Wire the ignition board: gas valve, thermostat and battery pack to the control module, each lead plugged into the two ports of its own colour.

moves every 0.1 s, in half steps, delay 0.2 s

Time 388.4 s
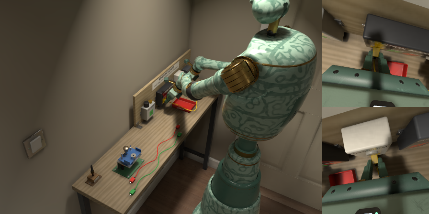C536 R544765684458587526551499586017e629706636 L515766634457587525551500586017e545694554

R490504507 L488504510
R493504507 L493504507
R495504506 L497502506
L497502506
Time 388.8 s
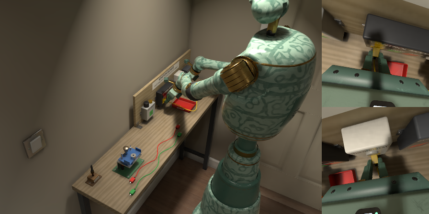C536 R544765684458587526551499586017e630706636 L515766634457587525551500586017e545695553

hold
hold
R495504506500500500514 L497502506501502501514
hold
L497502503500500500500
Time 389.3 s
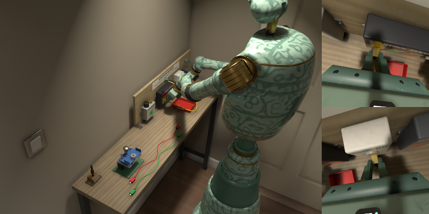C536 R544765684457587526551499586017e631707636 L515766634457586526551500586017e545696552

hold
R508490494500502500500 L507486495500498500500
R515472489500506500500 L515468489500494500500
R516460482501514501500 L514456472500486500500
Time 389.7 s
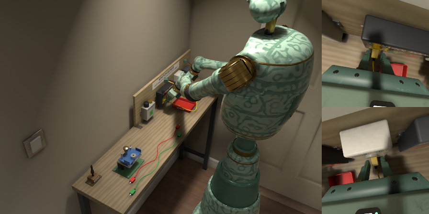C536 R543765685457587526551499586031e630706636 L515767635457586526551500586031e545696552

R514458467501524501500 L509454449500474500500e485528454
R508466453500532500500 L501464425500466500500
R499480445500538500500 L492480411500462500500
R493492442500540500503 L486494406500460500503
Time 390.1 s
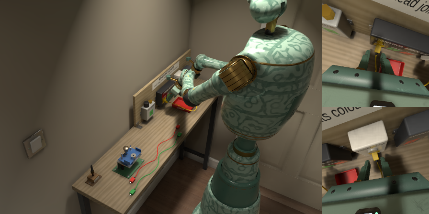C536 R547758681460586530559499580031e635710632 L518759629454586521542500591031e542700545

R492498441500538500500 L483500403499460501500
R492500441500538500504 L483502403497460500500e513532444
R492500441501538501500 L486502403499460499500e515528446
R490498440503538500500 L486500403500460500500
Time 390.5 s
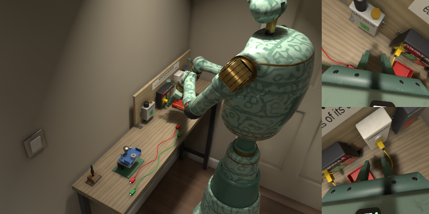C536 R546756669470587540580500561034e630714620 L516756609450586508515499599034e544709532

R490498440501538499500e462496444 L486500403499460501500
R494498454500530500500e475494477 L488502424497468500503
R498500479500514500500e498496517 L494502462
Re507496542
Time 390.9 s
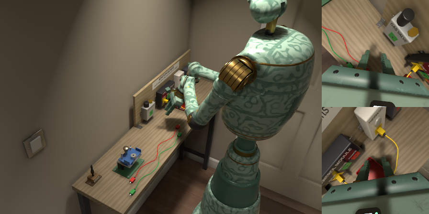C536 R544756656483586547594500535035e623715606 L513756589450587494486498599034e549715520

R501502501499500499503e509494546 L501500499499498501500
R499500480499512501500e492494512 L497500468500486500500
R495500455499528501500e475494469 L491500430500472500500
R494498459500524500500e475494474 L492500438500476500500
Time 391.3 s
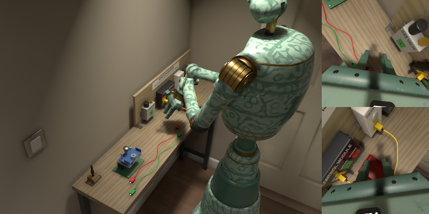C536 R544756653486586548596499529037e623714613 L512756584451586490479499598037e550716518

R496498483e490496505 L496500475
R500500497500504500500e498496520 L500500492497496500500
R499502480500516500500e486494492 L497500465497484500500
R497500456500528500500e470492464 L493500434500472500500
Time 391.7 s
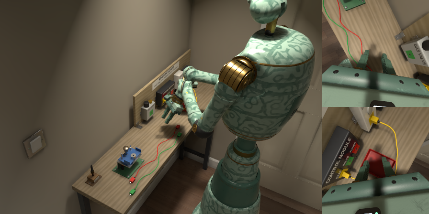C536 R543756646493586550599500515038e619713610 L511756573453587484465499594037e554718513

R494498459500520500500e477492484 L492502444500478500500
Re494492521 L496500478
Re502492540
R503504500499506501500e496490528 L501502493500494500503
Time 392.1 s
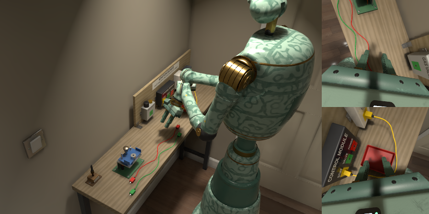C536 R542756640500586550600500501038e615711607 L510757563456587477452499588037e557719509

R499508477500522500500e478488491 L495508458500478500500e524504489
R497512465500532500500 L490514440500468500500e535508491
R499520475500528500500 L492522455500472500500e524506500
R503522494500520500500 L496522480500480500500
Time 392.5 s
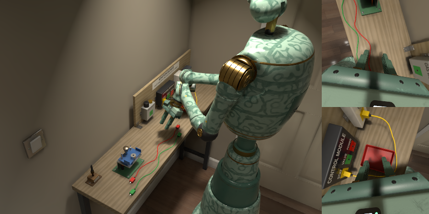C536 R542757638503586550600500493038e613709611 L509757560458587473445500584040e560720508

R503514503 L500512494
L500502500499496501500
L501500499
hold
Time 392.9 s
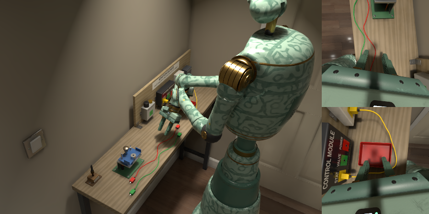C536 R542761635511586549597500478038e609707607 L508761554463587467433500574040e563721508

hold
hold
Re499496510
R500498500e498494520
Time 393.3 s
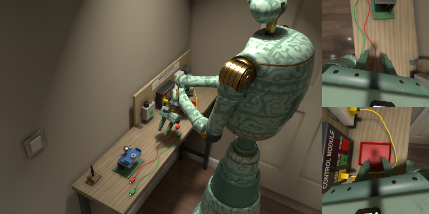C536 R542761635511586549598500478038e609707607 L508761554463587467432499574040e563721508

R500498503500502500500e498494523
hold
R500500500
hold
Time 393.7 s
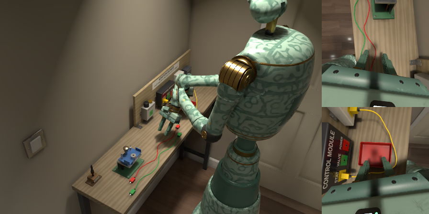C536 R542761635511586549597500478038e609706610 L508761553463587467432500574040e563720508

hold
hold
hold
B498503500
B496509500
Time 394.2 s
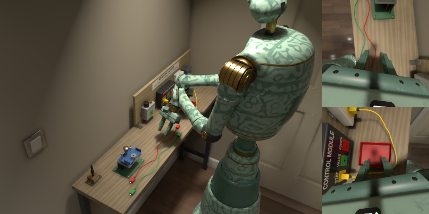C536 R542761635512587549597500477038e608706611 L508761554463587467432500574040e563721508

B493516499
B491523499
L498500496 B488528499
B487532499
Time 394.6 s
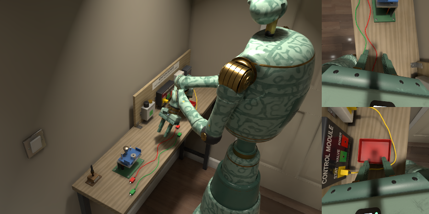C536 R541761631512587549597500477038e607706607 L507761549463587466433500574040e562721504

B485536498
B484539498
B484540499
B484539499
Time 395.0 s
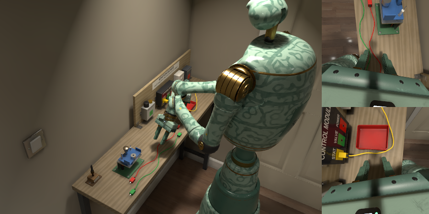C536 R537761616512587549597500477038e603706593 L502761534463587467433500574040e557721490

B484538498
B486535498
B487531499
B489526499
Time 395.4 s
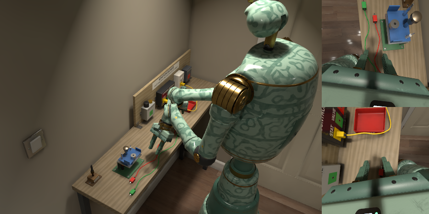C536 R531761598512587549597500476038e598706575 L496761517463587467433500574040e551721473

B492521499
B495514500
B497507500
hold
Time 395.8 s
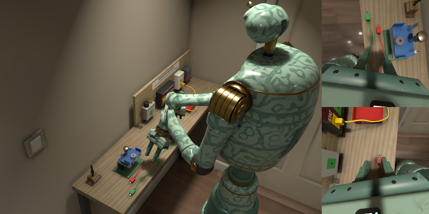C536 R528761587512586549597500476038e594706563 L493761506462587467433499575040e547721461

hold
hold
hold
hold
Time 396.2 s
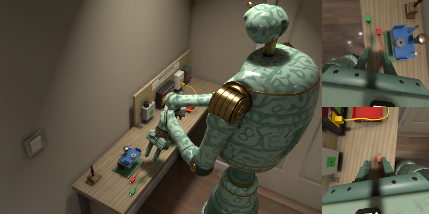C536 R528761587512587549597500476038e593706561 L493761505462587467433500575040e547721459

hold
hold
hold
hold
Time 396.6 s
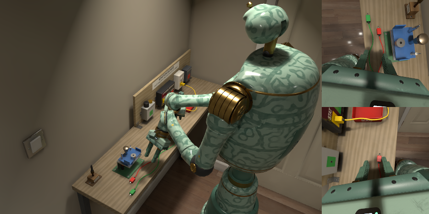C536 R528761587512587549597500476038e593706561 L492761505462587467433500575040e547721459

hold
R506520503
R510540504
R513556506
R513562506
